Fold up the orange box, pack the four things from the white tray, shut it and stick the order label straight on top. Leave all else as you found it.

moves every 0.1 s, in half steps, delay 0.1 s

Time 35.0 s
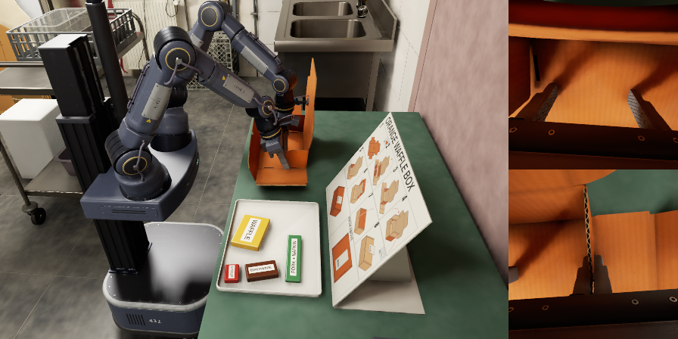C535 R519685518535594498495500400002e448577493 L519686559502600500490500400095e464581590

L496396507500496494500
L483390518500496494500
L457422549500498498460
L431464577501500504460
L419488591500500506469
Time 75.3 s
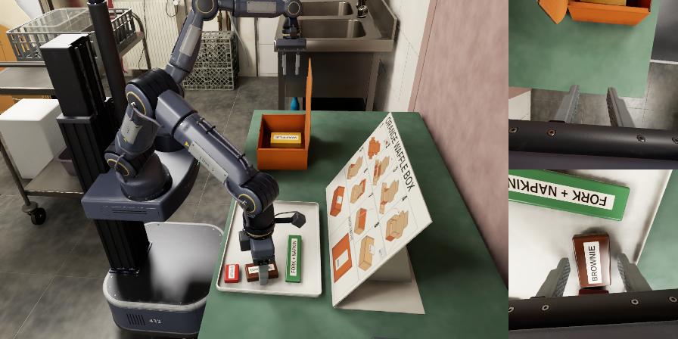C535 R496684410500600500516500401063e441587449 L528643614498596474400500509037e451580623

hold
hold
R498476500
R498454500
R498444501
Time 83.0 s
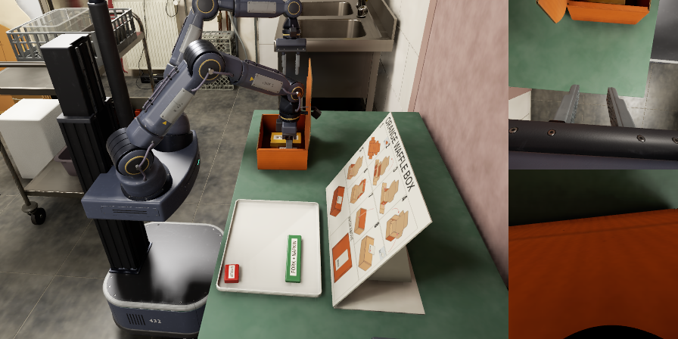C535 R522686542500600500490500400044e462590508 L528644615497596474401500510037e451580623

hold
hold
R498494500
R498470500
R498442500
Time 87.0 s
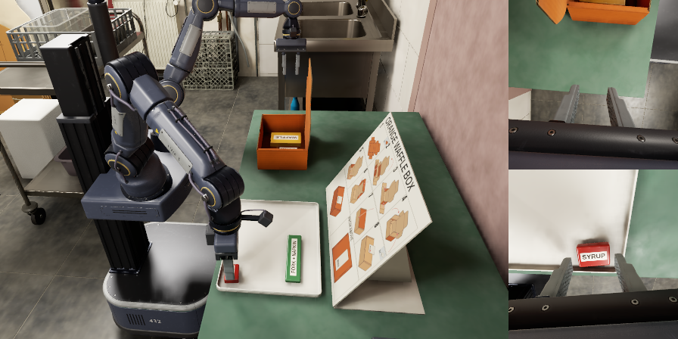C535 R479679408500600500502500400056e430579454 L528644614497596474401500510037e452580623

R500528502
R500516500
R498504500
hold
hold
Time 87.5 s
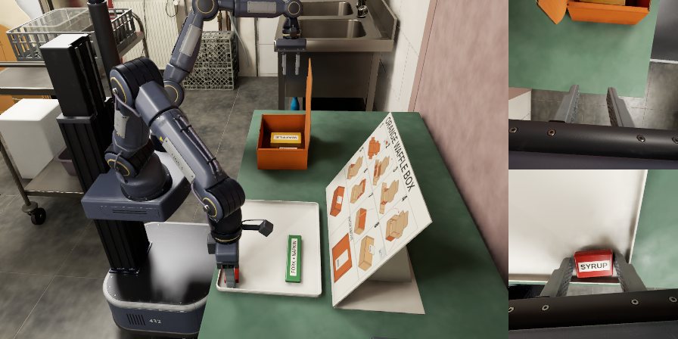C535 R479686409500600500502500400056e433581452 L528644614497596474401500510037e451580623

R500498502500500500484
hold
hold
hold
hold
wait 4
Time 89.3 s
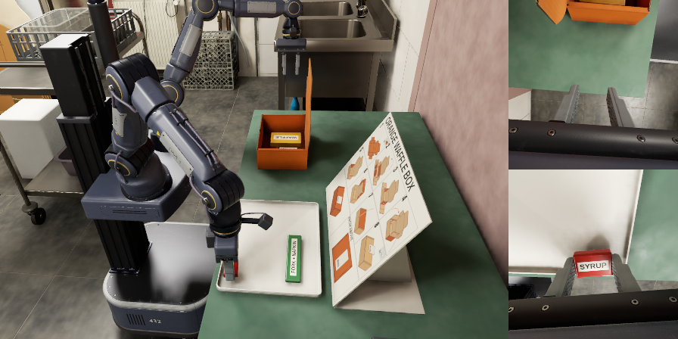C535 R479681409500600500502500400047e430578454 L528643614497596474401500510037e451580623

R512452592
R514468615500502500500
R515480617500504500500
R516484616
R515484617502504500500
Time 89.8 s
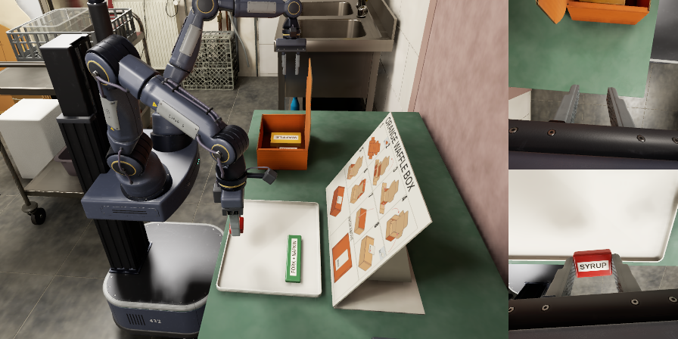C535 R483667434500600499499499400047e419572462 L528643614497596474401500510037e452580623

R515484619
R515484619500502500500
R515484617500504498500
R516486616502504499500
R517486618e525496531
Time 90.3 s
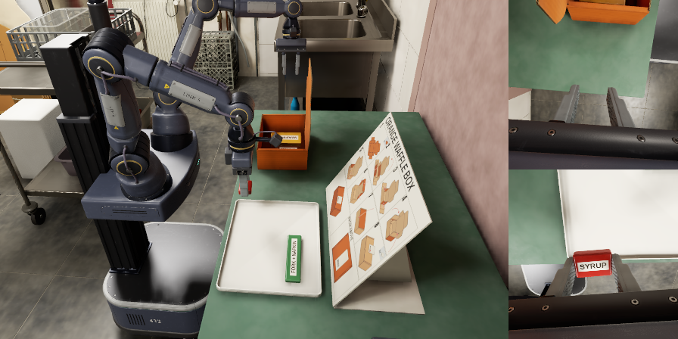C535 R487663466500600499496499400047e417570466 L528644614497596474401500510037e452580623

R518488614502502500500
R523490619500504500500
R526494616500504500500
R530500615
R533504614502502499500
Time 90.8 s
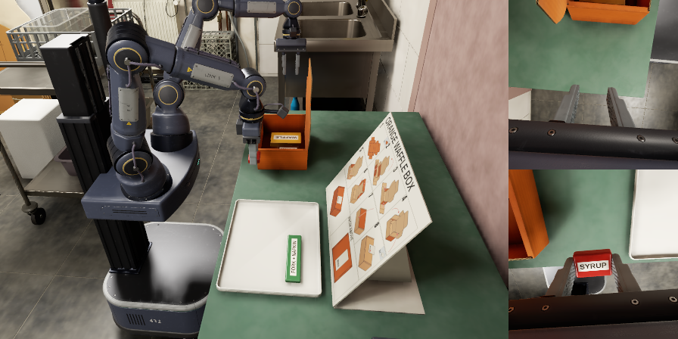C535 R494661499500600499493499400047e426569476 L528644615497596474401500510037e452580623

R535504614502502499500
R533506612500502500500
R528512594500502500500
R522516574502502499500
R511510538
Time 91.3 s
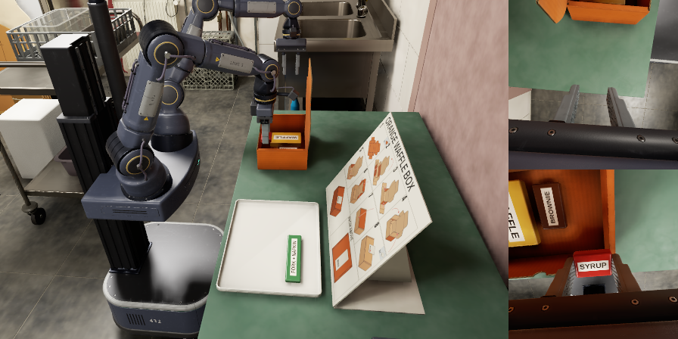C535 R503663529499600499491499400047e441573493 L528644615497596474401500510037e451580623

hold
hold
hold
hold
hold
hold
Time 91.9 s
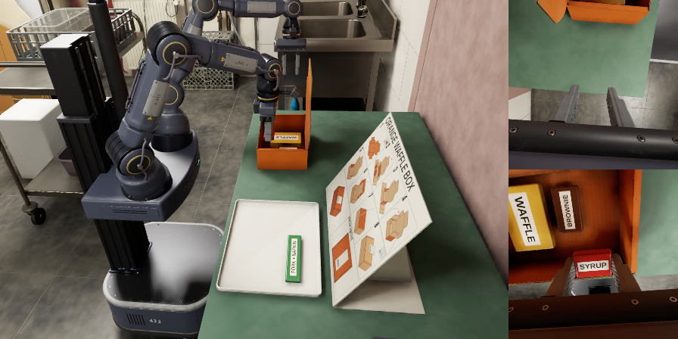C535 R505664534500600500491500400047e443575496 L528644615497596474401500510037e451580623

R497500495
hold
R499498498
hold
hold
R499524498
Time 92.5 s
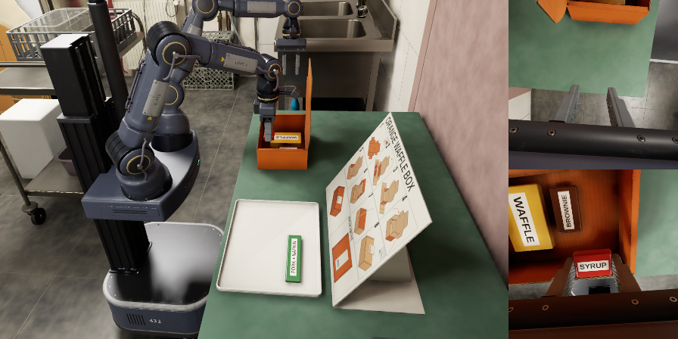C535 R505664533500600500491500400047e443575496 L528644615497596474401500510037e451580623

R501552496500498500500
R501568496
R499568498
R499560498
R499544498
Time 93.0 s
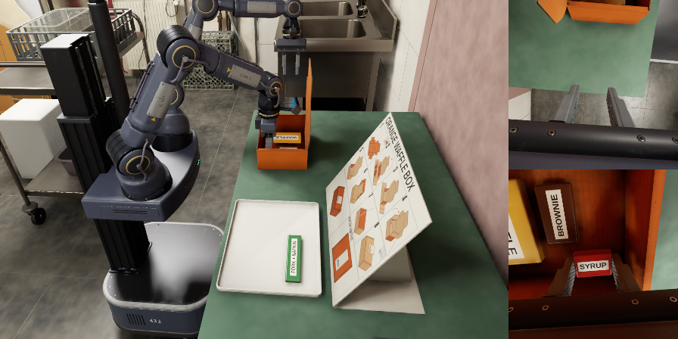C535 R505680533499600500492500400047e448578498 L528644615497596474401500510037e451580623

R498530500
R498520500
R498510500
hold
hold
R499500498500498500510
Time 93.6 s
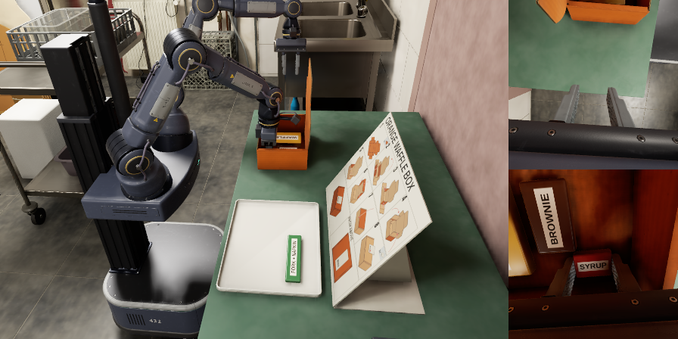C535 R505686533500600500492500400047e451580500 L528644615497596474401500510037e451580623

R499500498500498500509
hold
hold
hold
hold
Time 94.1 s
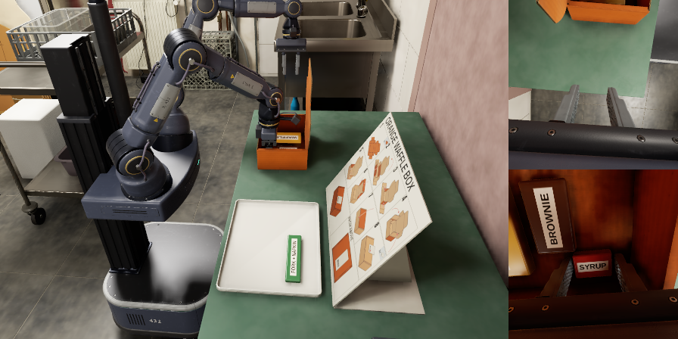C535 R505686533500600500492500400056e452580500 L528644615497596474401500510037e451580623

R498484500
R498456500
R498430500
R498416500
R496416499
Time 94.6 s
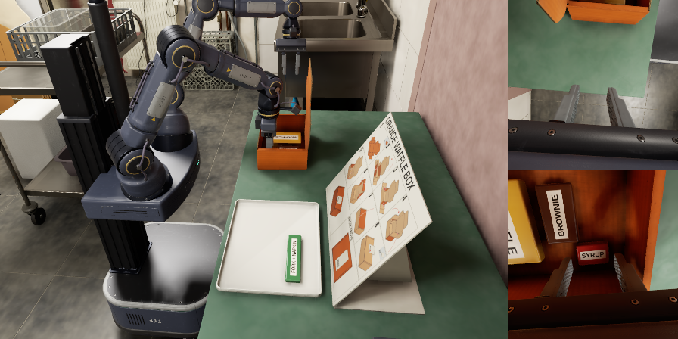C535 R505675533500600500492500400056e448578498 L528644615497596474401500510037e451580623

R497428497
R496448476500494500500
R490474435500482500500
R484492401500470500500
R482496386500464500500
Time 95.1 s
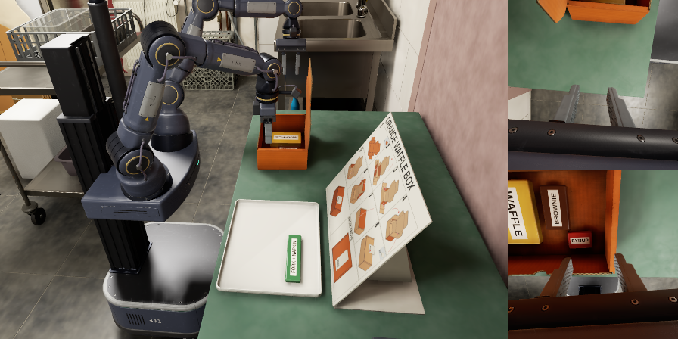C535 R504661527500600500499500400056e440573491 L528644615497596474401500510037e451580623

R481494380500462500500
R483496380498464500500
R490500378498460500500
R500504378500456502500
R510510379500452502500
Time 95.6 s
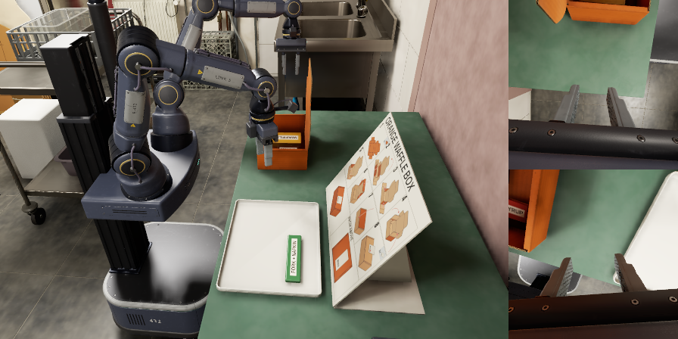C535 R500661491500600500538500408056e430571474 L528644615497596474401500510037e451580623

R520516383498450500500
R524520382498448500500
R525520385500448500500
R528520383500448500500
R528520383498448500500
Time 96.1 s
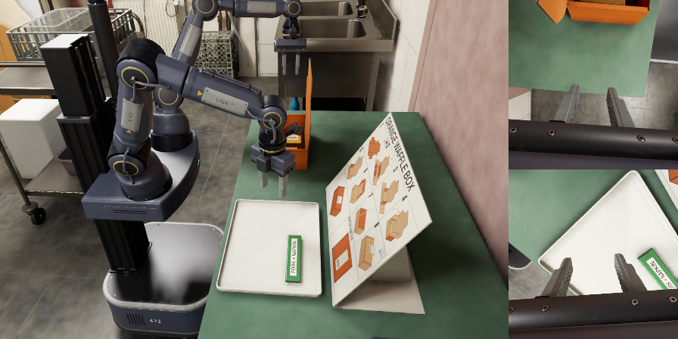C535 R506666458499600501577501436056e434575464 L528644615497596474401500510037e451580623

R527520387499450498500
R527520385499448498500
R527520387498450500500
R526518397500454500500
R519512426500466500500
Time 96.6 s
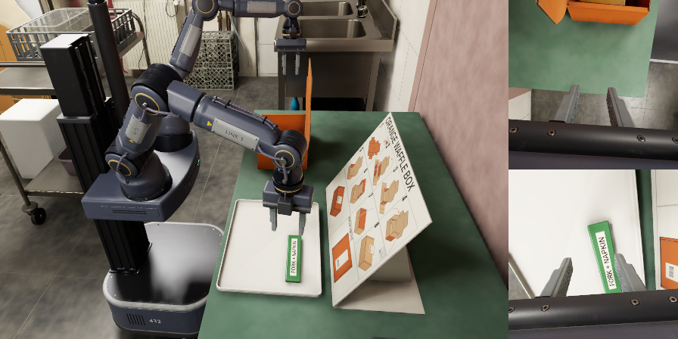C535 R514672427499600500597501478056e443586453 L528644614497596474401500510037e451580623

R507506465498482500500
hold
R498498501
hold
R500510502
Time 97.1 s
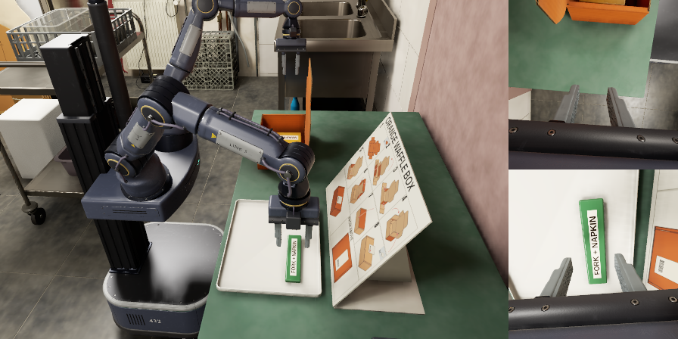C535 R516673420500600500599500490056e447591449 L528643614497596474401500510037e451580623

R501530502
R501540502
R500536500
R498532501
R498532501
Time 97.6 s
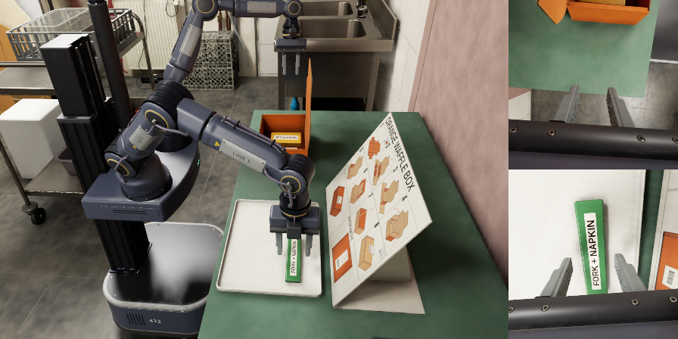C535 R516682420500600500599500490056e449593448 L528643614497596474401500510037e451580623

R500522500
R500508500
hold
R498498501
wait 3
R499498504
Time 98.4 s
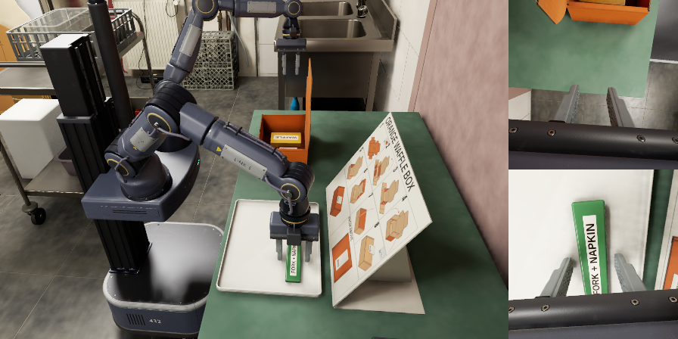C535 R516686420500600500599500490056e450595447 L528643614497596474401500510037e451580623

hold
hold
hold
R498498500500500498472
hold
R498498500500500500500
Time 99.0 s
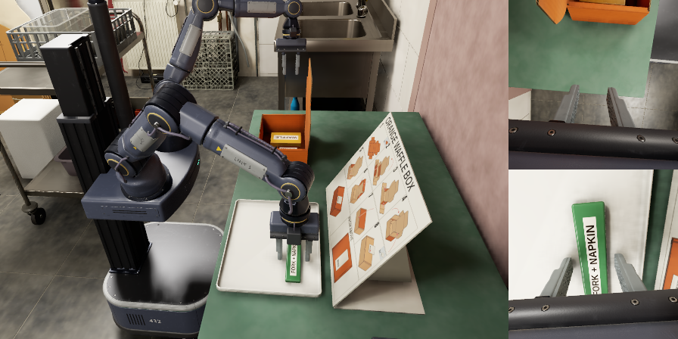C535 R517686420500600500599500490056e450595447 L528644614497596474401500510037e451580623

hold
hold
hold
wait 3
R498498501500500500490
R498492501
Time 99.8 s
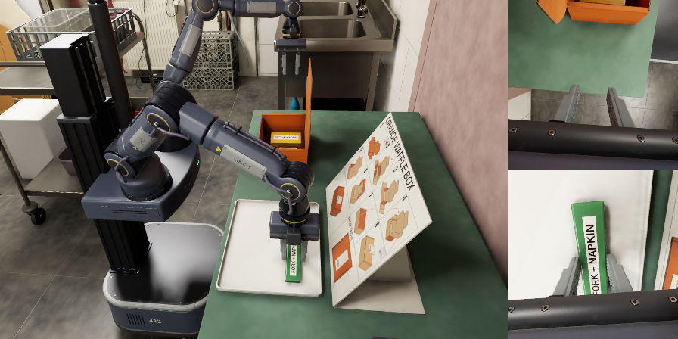C535 R517686420500600500599500490035e450595447 L528643614497596474401500510037e451580623

R498482501
R499460506
R497432514
R493424542
R490438580
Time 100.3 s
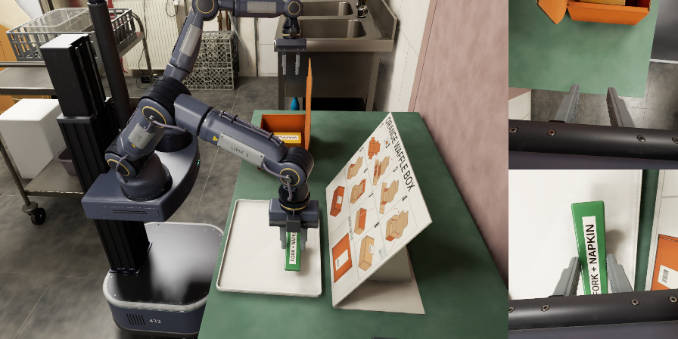C535 R516675423500600500599500490035e447591449 L528643614497596474401500510037e451580623

R487458608
R484472618500498500500
R484480620
R484482620
R484480620
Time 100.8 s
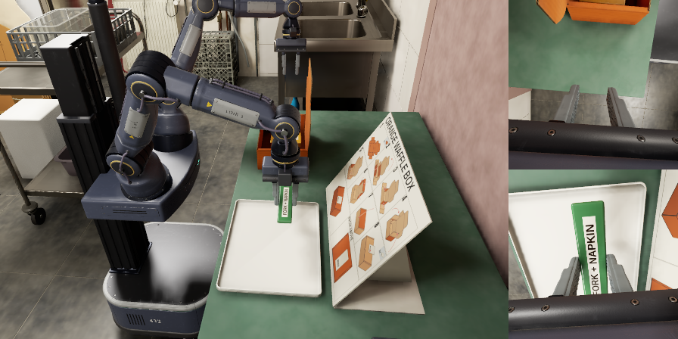C535 R513666450501600499600499490035e439580459 L528644614497596474401500510037e451580623

R486480620
R486482620
R489484623502498500500
R494486622
R499492624e525498548
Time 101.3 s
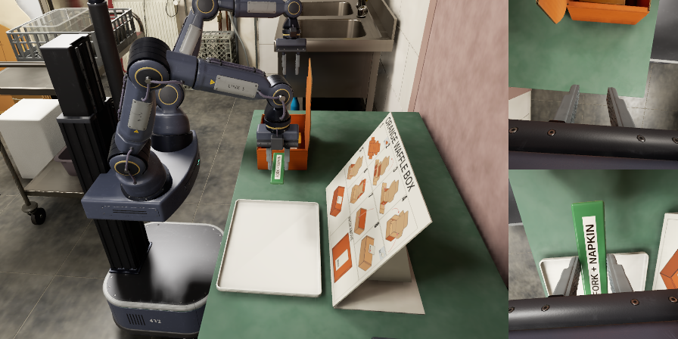C535 R510661486500600500600500491035e437576467 L528644615497596474401500510037e451580623

R506498623
R511502620
R513502619
R513502619
R513504619
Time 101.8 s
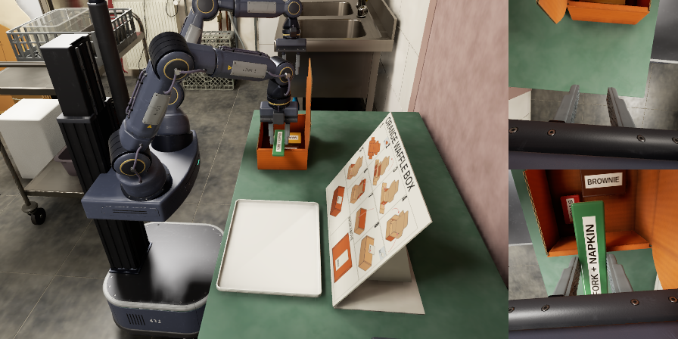C535 R512661517500600500600500491035e447577481 L528644615497596474401500510037e451580623

R514504621500498498500
R513506611
R510514591
R506514559
R500506523
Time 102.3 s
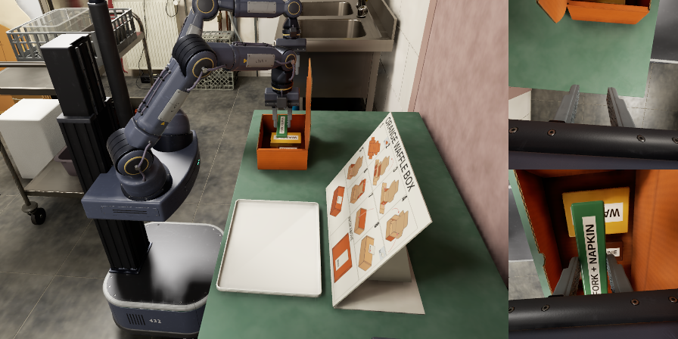C535 R516664550500600499600500492035e457584500 L528644615497596474401500510037e451580623

hold
R499498498
hold
R499516498
R501544496
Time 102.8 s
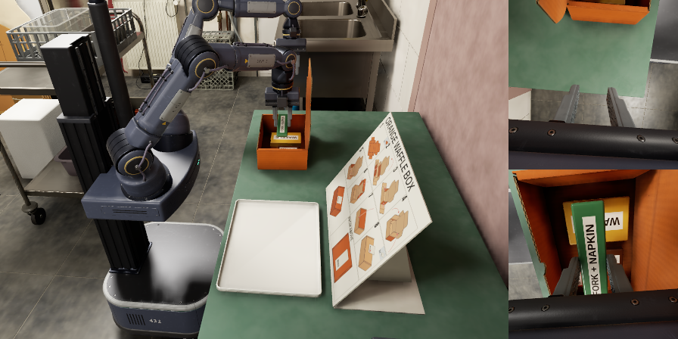C535 R517665551501600500600499492035e458586502 L528644615497596474401500510037e451580623

R501562496
R500564498
R499552498
R499536498
R499520498
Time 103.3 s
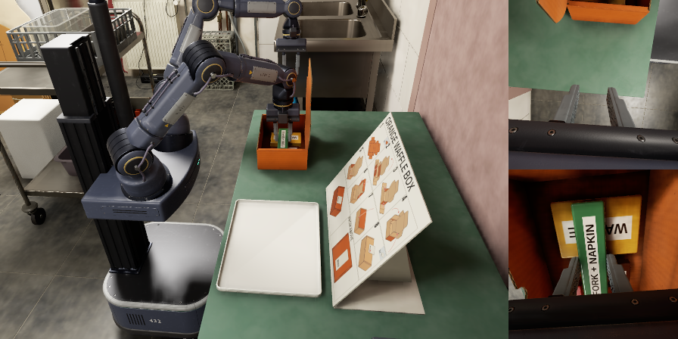C535 R517680551500600500600500492035e462590504 L528644615497596474401500510037e451580623

hold
hold
R498502500500500500510
R498502500500500500509
hold
hold
